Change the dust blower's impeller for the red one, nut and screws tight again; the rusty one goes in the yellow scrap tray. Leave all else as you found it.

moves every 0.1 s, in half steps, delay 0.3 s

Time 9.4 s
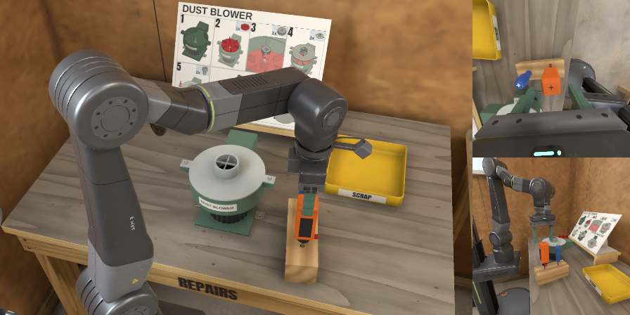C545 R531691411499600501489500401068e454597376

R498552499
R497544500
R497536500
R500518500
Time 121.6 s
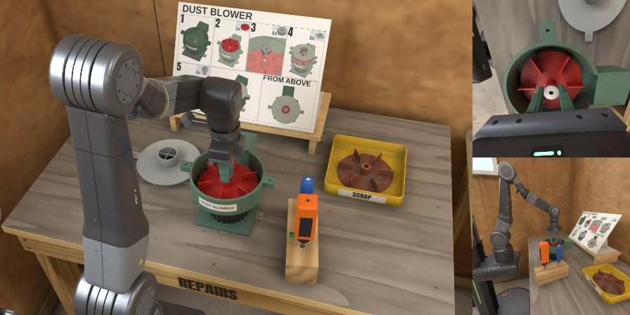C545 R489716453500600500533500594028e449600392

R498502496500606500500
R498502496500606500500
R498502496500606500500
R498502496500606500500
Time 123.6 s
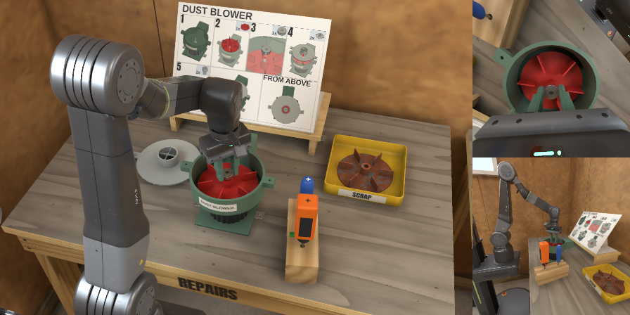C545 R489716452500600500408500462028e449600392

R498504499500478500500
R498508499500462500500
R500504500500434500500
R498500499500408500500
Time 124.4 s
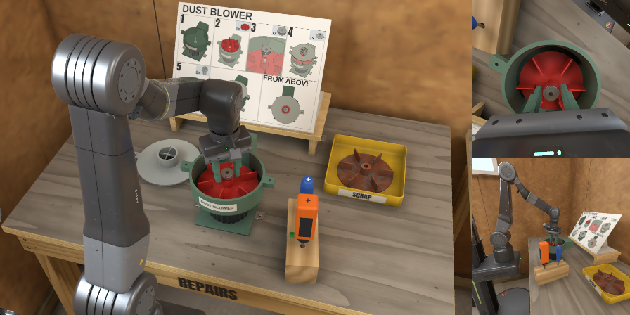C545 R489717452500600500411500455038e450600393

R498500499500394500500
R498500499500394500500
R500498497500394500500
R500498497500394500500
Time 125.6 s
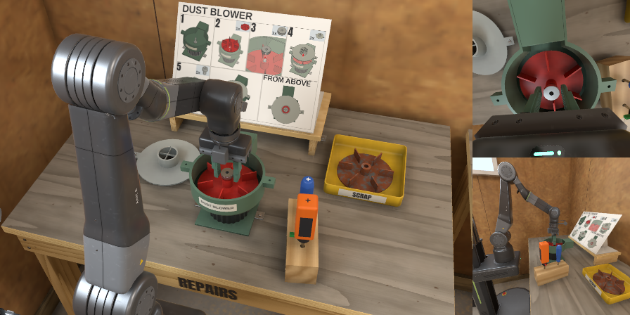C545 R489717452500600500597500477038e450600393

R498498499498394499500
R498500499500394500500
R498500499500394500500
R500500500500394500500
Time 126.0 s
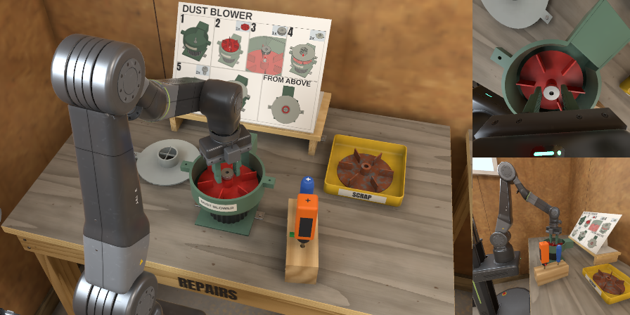C545 R489717452500600500584500555038e450600393

R500498500500394500500
R498498499500394500500
R498500499500394500500
R498500499500402500500
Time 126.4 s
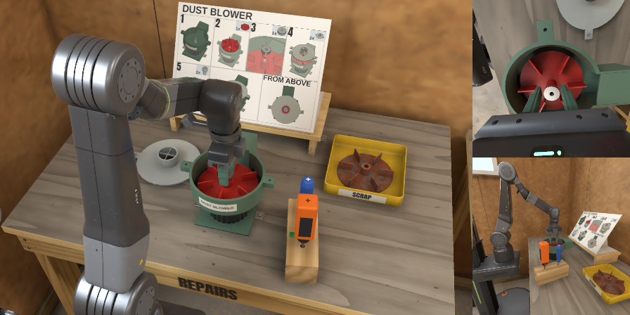C545 R489717453500600500518500598038e450600393

R500500500500440500500
R501498498502480501500
hold
R498498499501500498462
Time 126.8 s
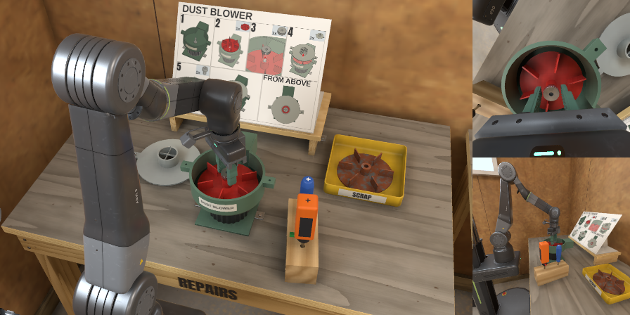C545 R489717453500600500443500582038e450600393

R498500499
R498500499500500500500
hold
hold
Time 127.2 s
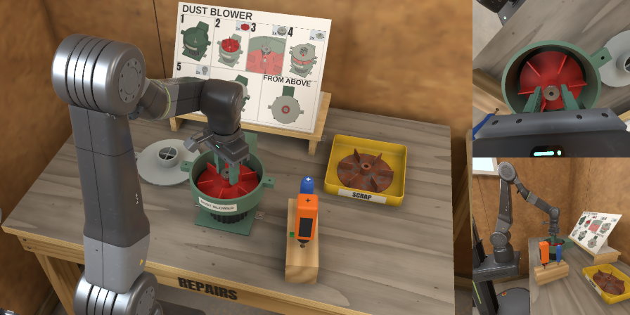C545 R489717453500600500435500576038e450600393

hold
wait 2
R498498499500544500500
R498498499500588500500
R498498499500600500500
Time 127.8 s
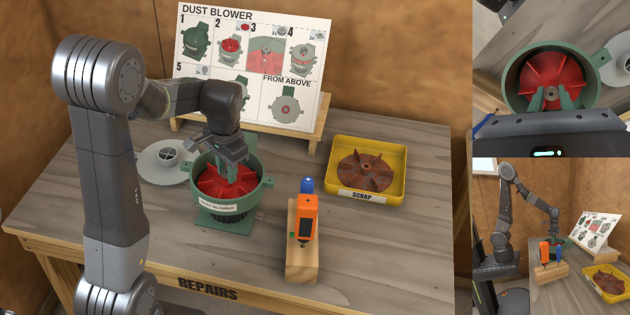C545 R489717453500600500435500576028e450600393

R500500497500602500500
R500498497500602500500
R500498497500602500500
R500498497500602500500
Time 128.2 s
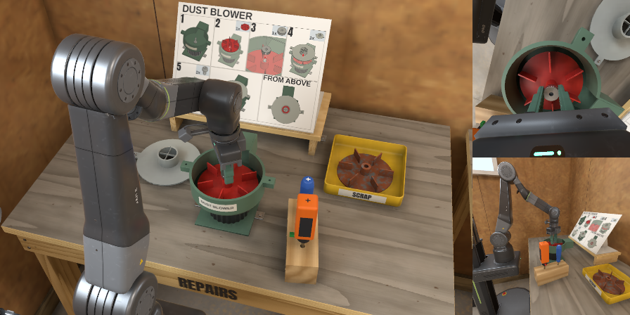C545 R489717453500600500482500598027e450600393

R500498497500602500500
R500498497500604500500
R500498497500604500500
R498498496500602500500
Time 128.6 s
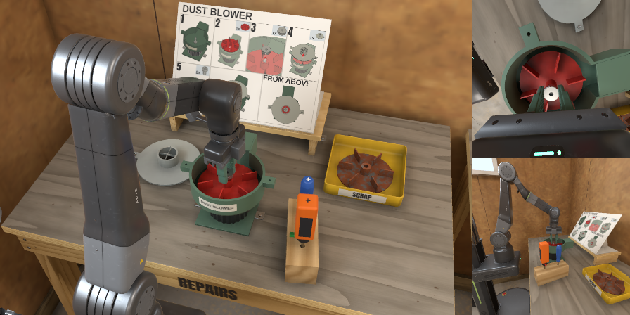C545 R489717453500600500556500583027e450600393

R498498496502602501500
R498498496502602501500
R498498496500602500500
R498498496500602500500
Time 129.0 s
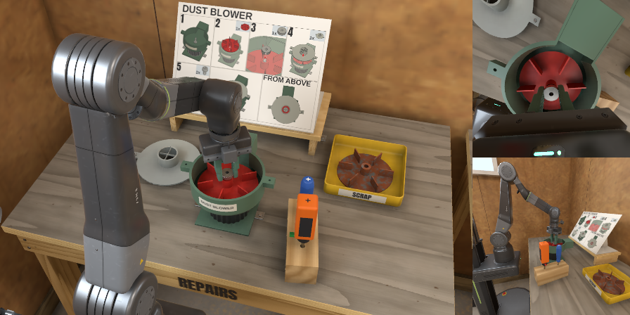C545 R489718453500600500598500518027e450600393

R498498496500602500500
R498498496500604500500
R497498497502604501500
R497498497500602500500
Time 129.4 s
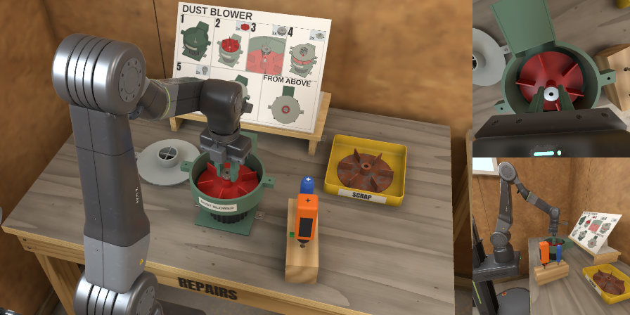C545 R489718453500600500583500444027e450600393

R497498497500602500500
R497498497502602501500
R497498497502602501500
R497498497500602500500
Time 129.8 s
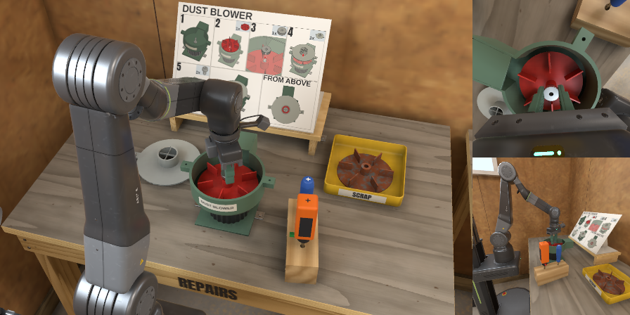C545 R489718453500600500518500402027e450600393

R496498499500604500500
R496498499502604501500
R496498499500602500500
R497498500500602500500
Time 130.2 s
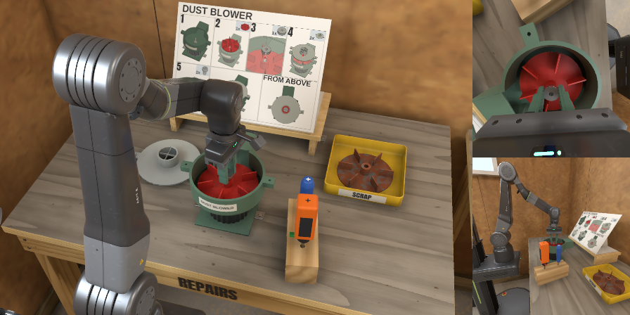C545 R489718452500600500444500417027e450600393

R497498500500594500511
R497498500500552500500
R498498499501500498500
R498498499501446498500
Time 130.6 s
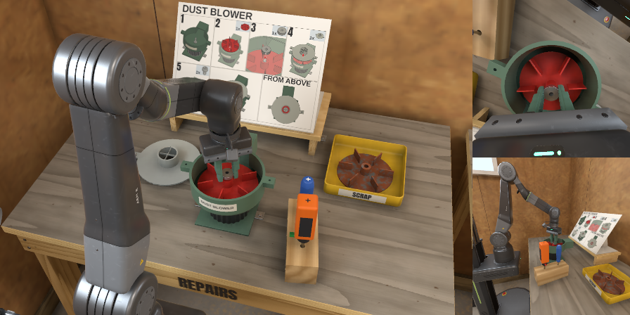C545 R489718452500600500402500482027e450600393

R498498499500408500500
R498498499500394500500
R500500500500390500500
R500500500500390500500
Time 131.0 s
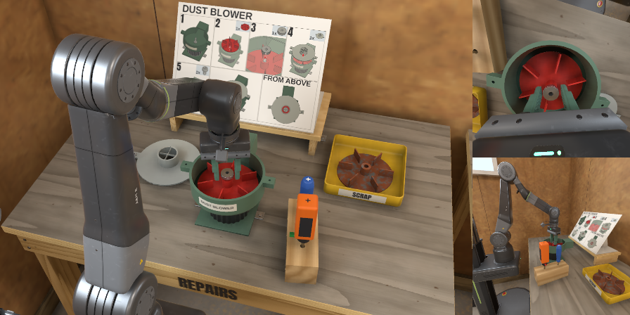C545 R489717452500600500401500487038e450600393

R500500497500392500500
R500498497500392500500
R498498499500390500500
R500498500500390500500
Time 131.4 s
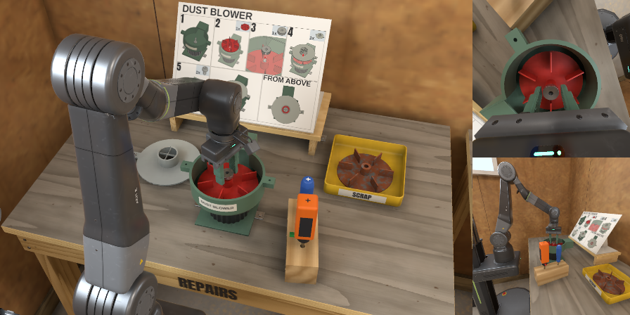C545 R489718453500600500443500418038e450600393

R500500500500392500500
R498500499500392500500
R498500499498392499500
R498498499500390497500
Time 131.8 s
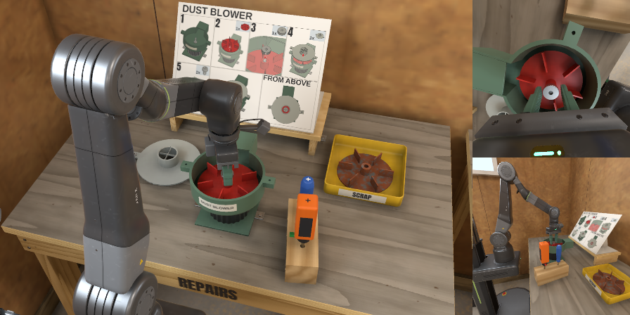C545 R489717453500600500523500403038e450600393

R500498500500390500500
R500498497500392500500
R500500497500392500500
R498500499500392500500
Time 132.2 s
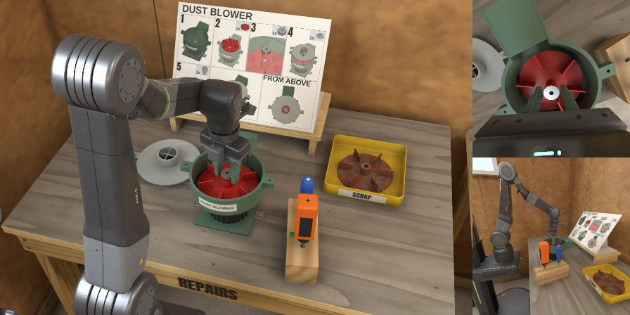C545 R489717453500600500587500451038e450600393

R500500500500392500500
R500498500500390500500
R498498499500390500500
R498500499501392498500
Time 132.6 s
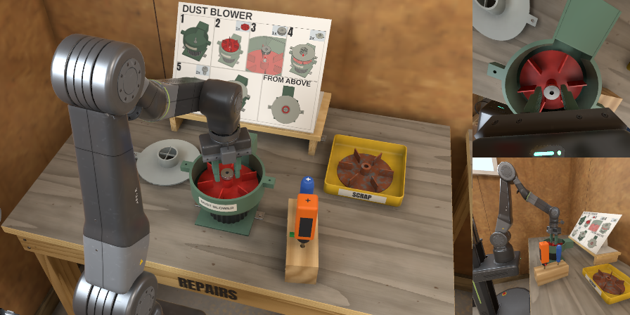C545 R489717452500600500595500532038e450600393

R498500499501392498500
R498498499500390500500
R500498500500390500500
R501500498500392500500
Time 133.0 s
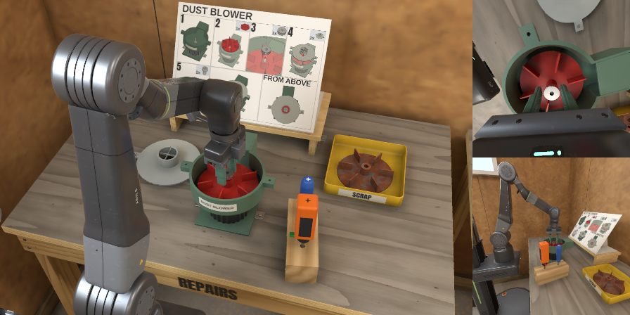C545 R489717453500600500540500592038e450600393

R500500497500400500500
R498500499500438500500
R500498500500478500500
R500498500
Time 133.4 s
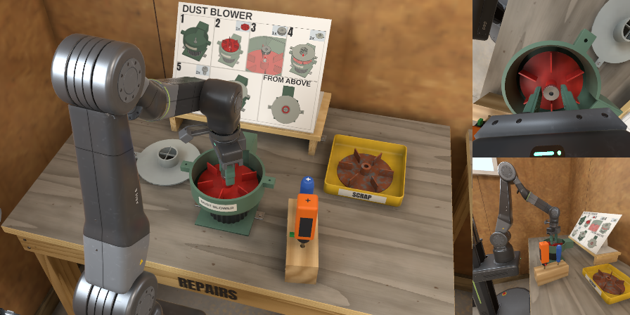C545 R489717453500600500459500591038e450600393

R498500499501500498462
R498500499
hold
hold
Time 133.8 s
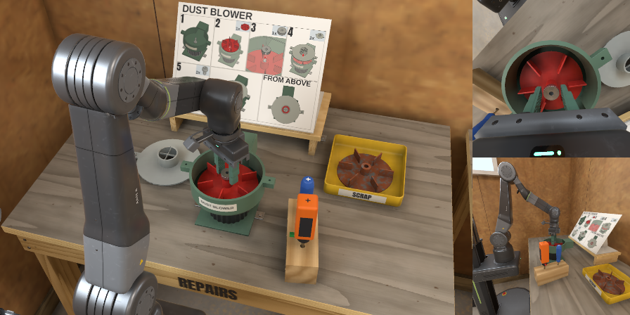C545 R489717453500600500435500576038e450600393

hold
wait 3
R498498499500544500500
R498498499500588500500
R498498499500602500500
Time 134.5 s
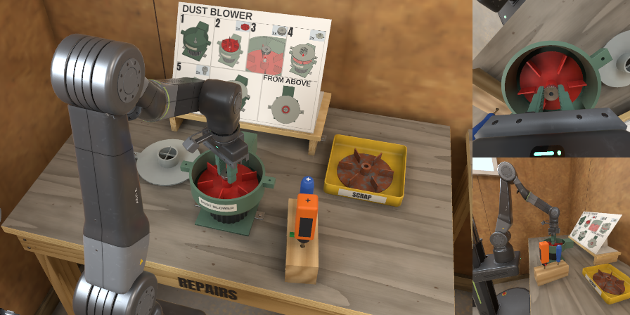C545 R489717452500600500435500576027e450600393

R500498497502602501500
R500498497502602501500
R500498497500602500500
R500498497500602500500
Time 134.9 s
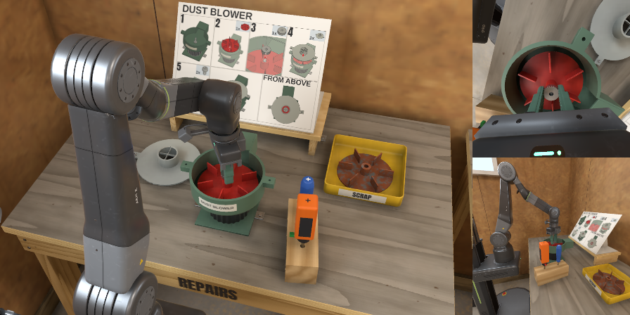C545 R489717453500600500482500598027e450600393

R500498497502602501500
R500498497502604501500
R500498497500604500500
R498498496500602500500
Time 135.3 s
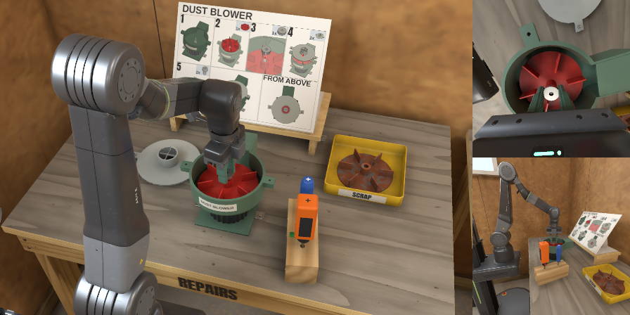C545 R489718453500600500556500583027e450600393

R498498496500602500500
R498498496500602500500
R498498496502602501500
R498498496502602501500
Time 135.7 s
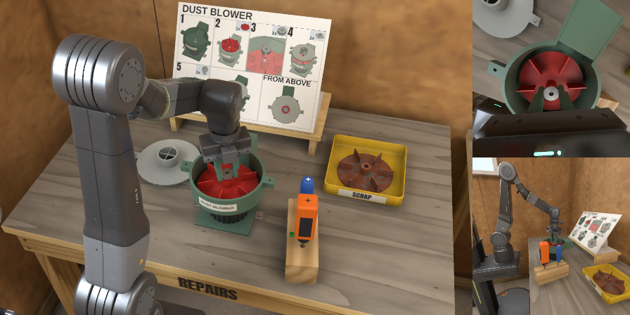C545 R489718453500600500598500518027e450600393

R498498496500604500500
R498498496500604500500
R497498497502602501500
R497498497502602501500
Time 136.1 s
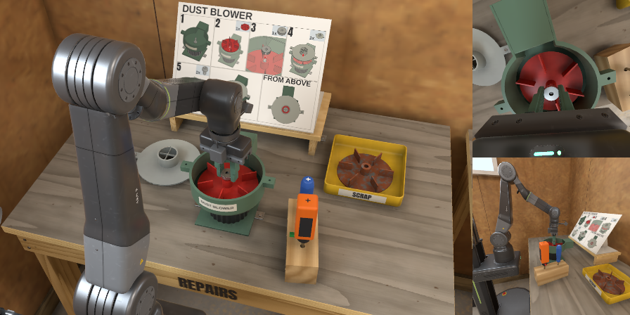C545 R489718453500600500583500444027e450600393

R497498497502602501500
R497498497502602501500
R497498497502602501500
R497498497502602501500
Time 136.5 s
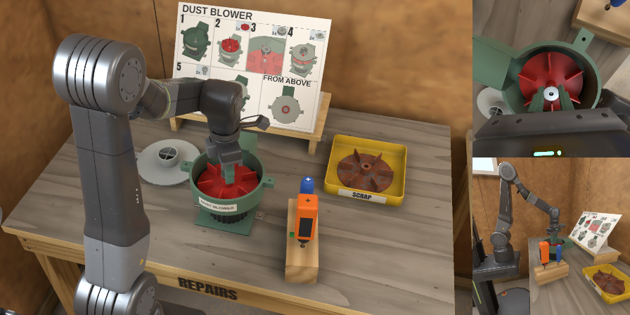C545 R489718453500600500518500402027e450600393

R496498499502604501500
R496496499502604501500
R496496499502602501500
R497496500500602500500
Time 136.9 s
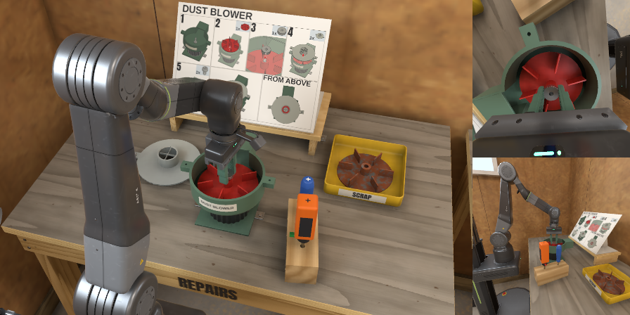C545 R489718452500600500444500417027e450600393

R497496500500594500511
R497496500501552498500
R498496499501500498500
R498496499500446500500
